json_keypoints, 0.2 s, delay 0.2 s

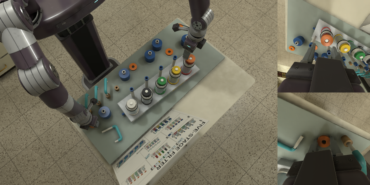R 399 -285 865, 1 0 -100, -83 -56 -1, 41. L 503 276 1048, 0 0 -100, 21 -98 0, 55. Base. Camera 716 -197 1854, -27 19 -95, 67 74 -4
{"right": {"points": [397.4, -284.9, 984.9, 423.8, -268.3, 865.1, 373.2, -302.4, 864.7]}, "left": {"points": [503.1, 276.4, 1168.0, 511.0, 239.9, 1048.0, 495.5, 313.0, 1048.0]}, "base": [0.0, 0.0, 0.000]}

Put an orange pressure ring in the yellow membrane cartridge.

{"right": {"points": [398.4, -283.4, 994.0, 420.2, -269.5, 874.0, 377.9, -298.0, 873.9]}, "left": {"points": [424.5, 291.5, 1125.9, 435.0, 254.8, 1005.7, 412.8, 329.3, 1006.1]}}
